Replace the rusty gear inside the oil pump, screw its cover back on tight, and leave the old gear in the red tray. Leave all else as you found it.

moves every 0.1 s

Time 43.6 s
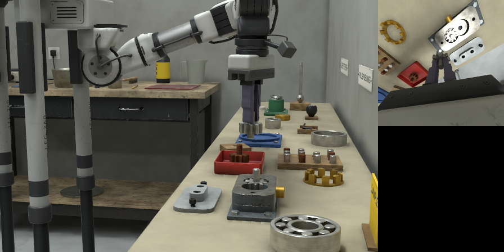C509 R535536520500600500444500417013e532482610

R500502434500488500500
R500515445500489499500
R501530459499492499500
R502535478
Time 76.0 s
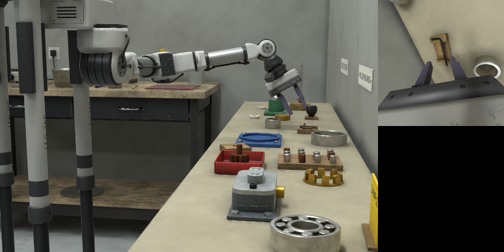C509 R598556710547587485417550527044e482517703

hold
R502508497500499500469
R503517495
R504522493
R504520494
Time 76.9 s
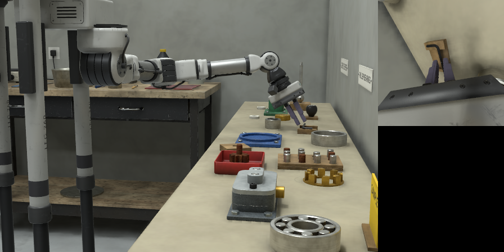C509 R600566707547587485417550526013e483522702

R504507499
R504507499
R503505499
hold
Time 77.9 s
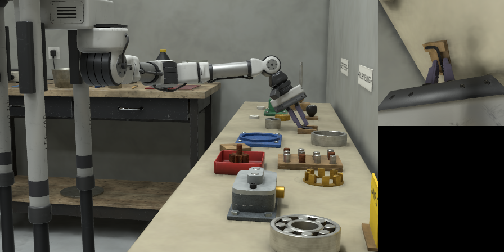C509 R602569706548586485418550526011e484524701

hold
hold
hold
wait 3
R500500499e500486502
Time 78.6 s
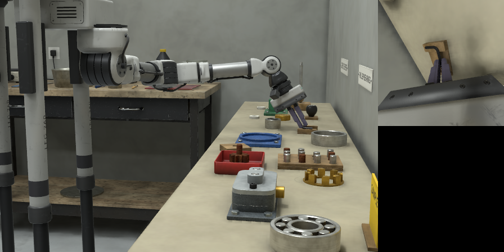C509 R602569706548586485418550526005e484524701

Re499475503
R500500500500500501500e500468502
R499501500e501472501
hold
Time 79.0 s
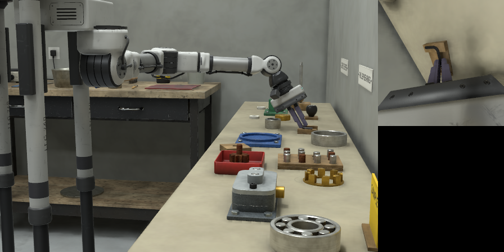C509 R602569706548587485417550526005e484513702

R500495500
R500488500
R500471500e500470498
R500458499e499464497
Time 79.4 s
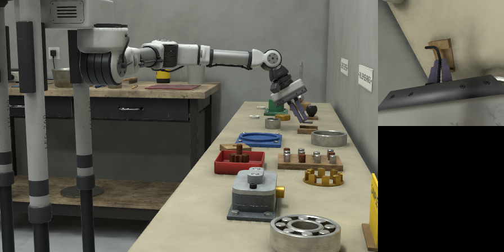C509 R602562707548587485417550526005e484507702

R502445496499500499500
R506441490496500497500
R511444478492499495500
R517449464488499492500
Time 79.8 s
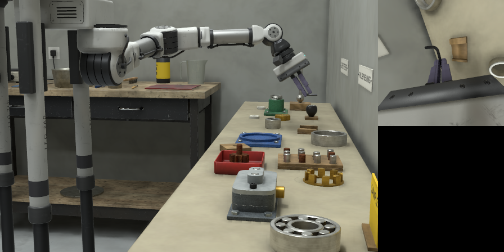C509 R605539700552583479420556521005e484496700

R520455448482499489500
R520458438476498488500
R515459432472498490500
R510457429470498492500
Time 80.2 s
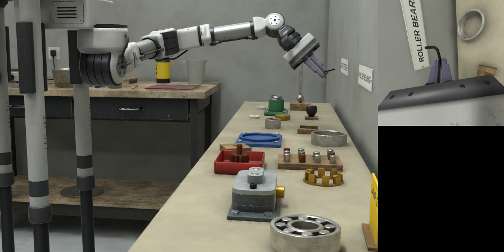C509 R612521675564564457429570498005e485498700

R503457428469498494500e497510503
R497456429468498497500
R490456430467498500500
R486457431467498503500
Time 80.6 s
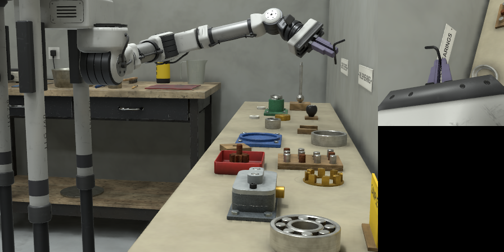C509 R610504646567537436431563464005e484501701

R482458432466498506500
R479460432465499508500e499498500
R477463432464499512500e497492500
R475465433464498515500
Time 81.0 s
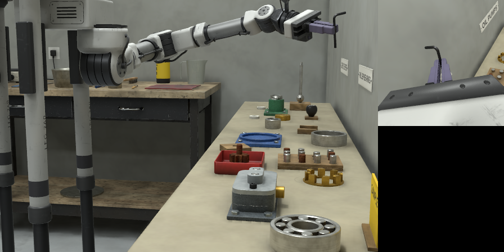C509 R602488619566512426426529439005e483500701

R473469432464498519500
R473474430463498522500
R473482428463497525500
R474489427465496528500
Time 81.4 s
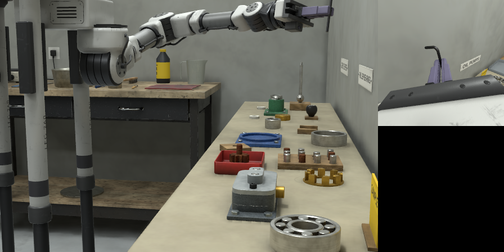C509 R591478590568496427429472435005e485486697

R475499427467495531500e521453468
R476507427469494533500e533469464
R476517427471492534500e549496463
R476524428475490535500e564522458
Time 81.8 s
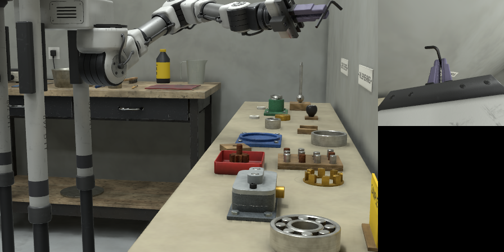C509 R581481560576499435460421454005e498474683

R475534429479489536500e568527447
R474541431483488535500e562517432
R471545433486485533500e553507421
R469549436489483532500e544506412
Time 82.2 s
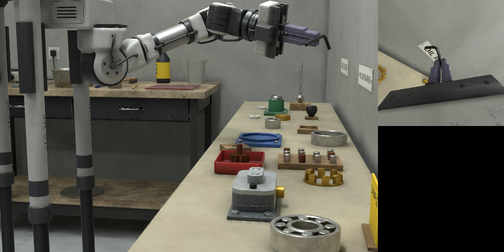C509 R570498532582523447510404473005e523482658

R465552440492480531500e535508405
R461554445496478530500e525512401
R457554452500476527500e513513400
R456551460504475523500e501509406
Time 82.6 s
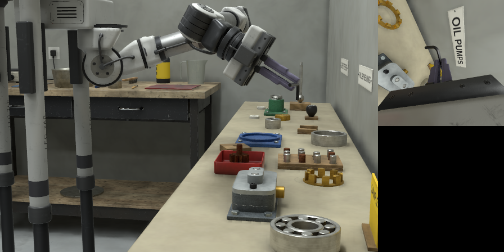C509 R554520510579554472553416487005e534487619

R460547472506477517500e493508420
R467544482507481512500e491512438
R479545491505488506500e495519462
R490546497502494503500e499522480
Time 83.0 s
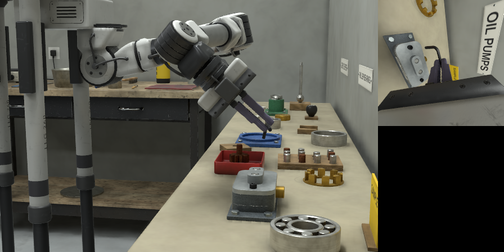C509 R542539504575566495566425495005e531492592

R498538500
R500525500
R500512500
hold
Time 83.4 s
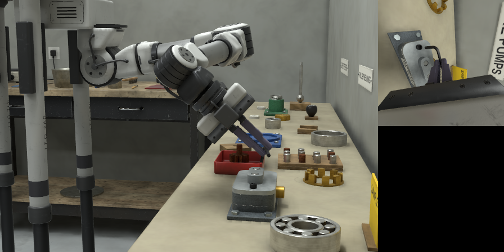C509 R541548504574567495567426496005e531498590

hold
hold
hold
R498504502501495501500e496494492
R496508504501491501500e493490486
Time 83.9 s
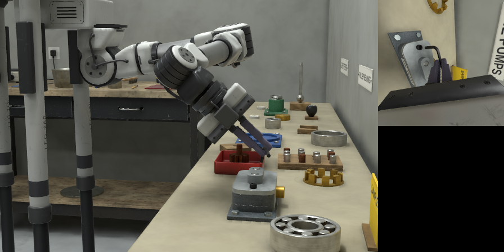C509 R541549504574567497567426497005e531497590

R497509502501492501500e495494489
R500507500e498499495
R502505500
R502504499
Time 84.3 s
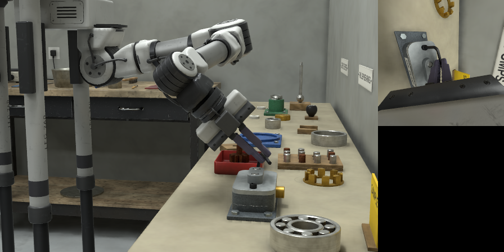C509 R541551505573568503568427501005e530496587

hold
hold
hold
R500501500499501497500
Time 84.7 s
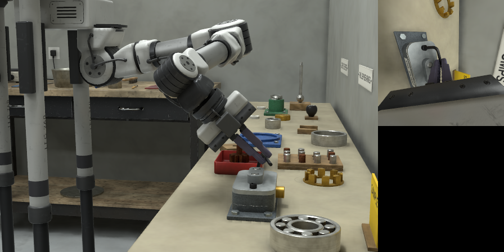C509 R541552505573568503568426501005e530496587

R499501500499501493500
R499501500500500490500
R499501500500500490500
R498501500500500490500e494495489
